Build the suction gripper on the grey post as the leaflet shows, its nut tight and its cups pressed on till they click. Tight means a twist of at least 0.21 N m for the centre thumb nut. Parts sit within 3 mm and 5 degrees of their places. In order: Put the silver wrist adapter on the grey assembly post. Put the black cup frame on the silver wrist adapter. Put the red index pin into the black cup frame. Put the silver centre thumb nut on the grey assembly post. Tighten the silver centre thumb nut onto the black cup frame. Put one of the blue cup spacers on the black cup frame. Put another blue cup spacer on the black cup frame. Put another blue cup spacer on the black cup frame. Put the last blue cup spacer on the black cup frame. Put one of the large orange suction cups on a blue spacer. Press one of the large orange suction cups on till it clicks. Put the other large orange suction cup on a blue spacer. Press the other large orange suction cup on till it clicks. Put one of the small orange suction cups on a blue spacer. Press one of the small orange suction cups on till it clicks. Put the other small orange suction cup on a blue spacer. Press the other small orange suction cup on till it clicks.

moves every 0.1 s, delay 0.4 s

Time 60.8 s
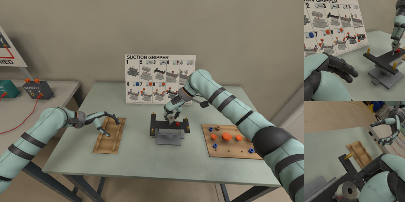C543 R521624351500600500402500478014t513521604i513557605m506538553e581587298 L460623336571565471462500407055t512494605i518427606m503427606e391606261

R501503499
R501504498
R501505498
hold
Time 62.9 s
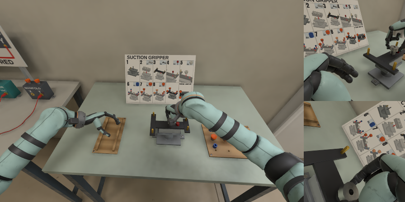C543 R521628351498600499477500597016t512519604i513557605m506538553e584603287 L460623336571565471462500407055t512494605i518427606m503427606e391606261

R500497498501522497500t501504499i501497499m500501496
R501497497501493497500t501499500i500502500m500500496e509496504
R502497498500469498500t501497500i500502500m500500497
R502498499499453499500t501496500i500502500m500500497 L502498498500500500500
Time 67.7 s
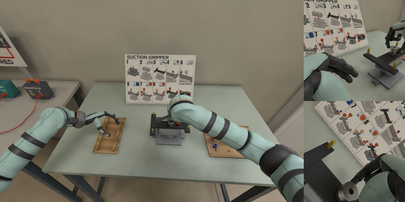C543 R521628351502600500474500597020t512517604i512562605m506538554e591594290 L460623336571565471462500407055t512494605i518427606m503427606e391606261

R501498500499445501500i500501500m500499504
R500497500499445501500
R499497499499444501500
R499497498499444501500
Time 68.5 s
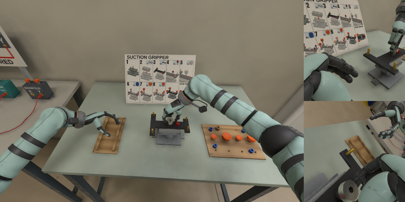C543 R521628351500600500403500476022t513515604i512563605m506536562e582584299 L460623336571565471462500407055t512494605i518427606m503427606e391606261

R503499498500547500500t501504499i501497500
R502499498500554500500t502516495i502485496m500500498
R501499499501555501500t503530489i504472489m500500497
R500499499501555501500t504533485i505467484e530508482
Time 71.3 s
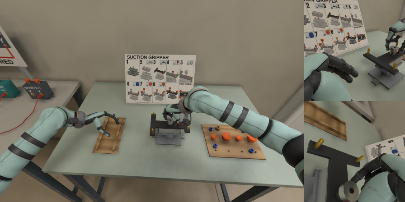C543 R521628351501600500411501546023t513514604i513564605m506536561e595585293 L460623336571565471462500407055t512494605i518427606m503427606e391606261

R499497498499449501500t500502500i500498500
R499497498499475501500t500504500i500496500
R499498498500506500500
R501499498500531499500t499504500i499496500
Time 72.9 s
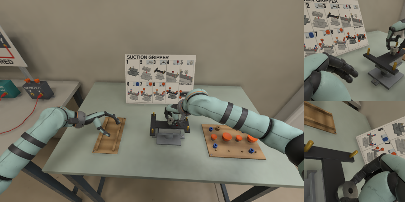C543 R521628351500600499444501583011t513523604i514557605m506537558e597585292 L460623336571565471462500407055t512494605i518427606m503427606e391606261

R500498499500551498500t503505499i499496499m500501498e450511507
R500498499501531498500t502506499i500495499
R500498499501511499500t502505499i501496499m500501500
R501498499500502499500t502507499i501495499m500500501
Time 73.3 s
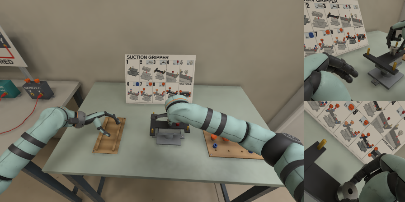C543 R521628351499600500525500597013t512521604i514557605m506537555e583591295 L460623336571565471462500407055t512494605i518427606m503427606e391606261

Rt502509498i501493498
R500498499499498499500t502507499i501495499
R500498499499492500500t500502500i500499500m500500499
R500498499500483500500t500499500i500501500m500500499
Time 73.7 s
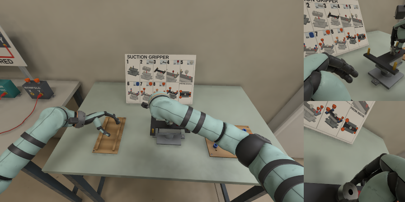C543 R521628351500600501568500574015t512520604i512557605m506538553e571594297 L460622336571565471462500407055t512494605i518427606m503427606e391606261

R501498499500467500500t500498500i500502500
R502499498500453500500t500497500i500502500
R502499498500447501500t500497500i500503500
R502499498499445501500t500496500i500503500
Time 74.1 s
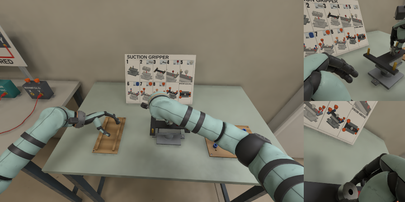C543 R521628351500600500560500580015t513520604i513558605m506537554e574593296 L460622336571565471462500407055t512494605i518427606m503427606e391606261

R501498499499444501500t500497500i500503500m500500501
R501498499500445501500m500499505
R502498500500445501500m500499506
R501498500499445501500m500499506
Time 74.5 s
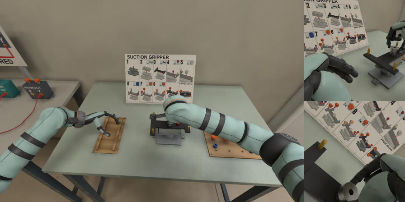C543 R521628351501600500506500600018t513518604i512560605m506537553e587589294 L460622336571565471462500407055t512494605i518427606m503427606e391606261

R501498500499446501500m499500505
R501498500499446501500
R500497499499445501500
R499498498499444501500
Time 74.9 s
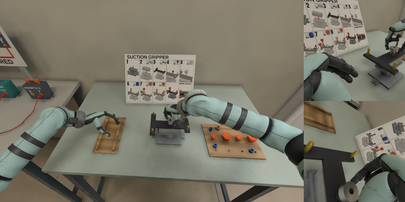C543 R521628351502600500422501563022t512515604i512563605m506536558e597582293 L460622336571565471462500407055t512494605i518427606m503427606e391606261

R499498498499444501500
R499497498499450500500t500503500i500497500
R499497498499476500500t500505500i500495500
R500498498499506500500
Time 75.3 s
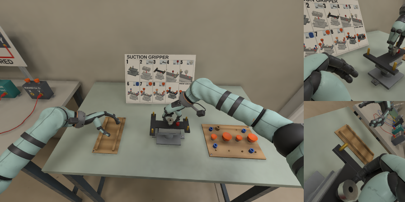C543 R521628351501600501401501486022t512515604i513563605m505536562e584580299 L460622336571565471462500407055t512494605i518427606m503427606e391606261

R502499498500531499500t500501500i500499500
R503499498500547499500t501510498i501490498
R502498498500554501500t502524493i503477492m500500498
R501498498501555501500t504535484i506466483m501500497
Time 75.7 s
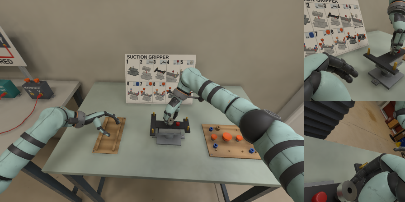C543 R521628351499600500420499439018t513518604i513561605m505536562e573578303 L460623336571564471462500407055t512494605i518427606m503427606e391606260

R500498498501555501500t504529488i505469486
R500498499501555501500t503526490i505472489m500500497
R500498498500554501500t503522492i504476491m500500497
R500498498500555502500t502517494i502481494
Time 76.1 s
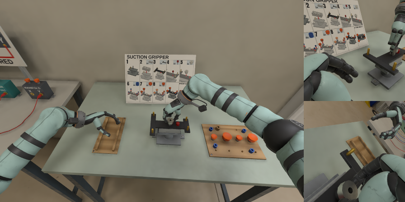C543 R521628351501600500400501495012t512522604i513558605m505536561e588581298 L460622336571565471462500407055t512494605i518427606m503427606e390606261

R500498499501556501500t503512497i501486496m500500497e485513503
R499498499501556500500t505508498i499490497
R500498499501555500500t504506499i500493499m500500498
R500498499501555499500t503504499i500495499m500501498
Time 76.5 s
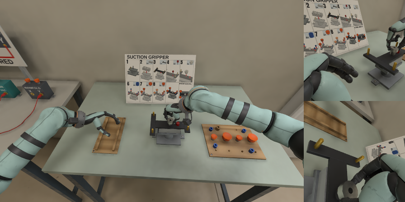C543 R521628351501600499428501570011t511523604i514557605m505536558e598579294 L460622336571565471462500407055t512494605i518427606m503427606e391606261

R499498499501556499500t502503499i500496499m500501500
R499498499501550499500t501502500i500498500
R499498499501524498500t500501500i500499500m500500501
R500498499501494498500t500501500i501500500m500499500
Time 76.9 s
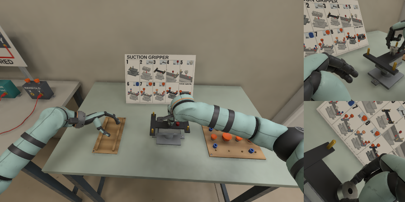C543 R521628351499600499514501599013t512521604i513557605m505536554e585586297 L460623336571565471462500407055t512494605i518427606m503427606e391606261

R502498499500469499500t500499500i500501500
R502498499499453500500t500498500
R502499498500447500500t500497500i500502500e542488491
R502499499500445500500t500495500i500504500m500500501
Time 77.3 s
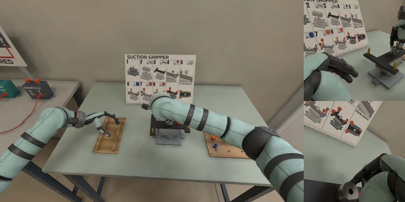C543 R521628351500600500562500578015t512520604i513558606m505537554e574588299 L460623336571565471462500407055t512494605i518427606m503427606e391606261

R501499499499444501500i500505500m500500504
R501499499499444501500i500503500m500500505
R501498499500445501500t500499500m500500505
R501498500500446501500m500500504
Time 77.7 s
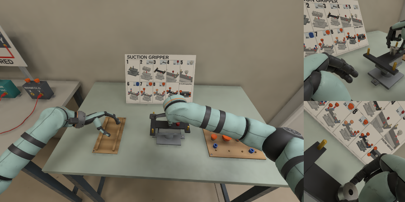C543 R521628351501600500506500600017t513518604i513560606m505536554e588585296 L460622336571565471462500407055t512494605i518427606m503427606e391606261

R502498501499446501500m500500503
R501498500499445501500
R499498499499445502500
R499498499499445501500
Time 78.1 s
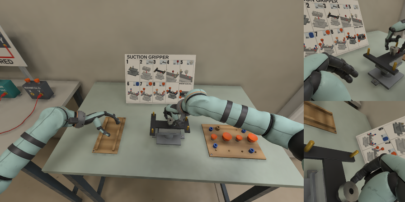C543 R521628351502600500422501563023t512515604i513564606m505536559e598579294 L460622336571565471462500407055t512494605i518427606m503427606e391606261

R499497499499445500500
R499497498499450500500t500503500i500496500
R499497497499475500500t500505500i500494500
R500498497499505499500
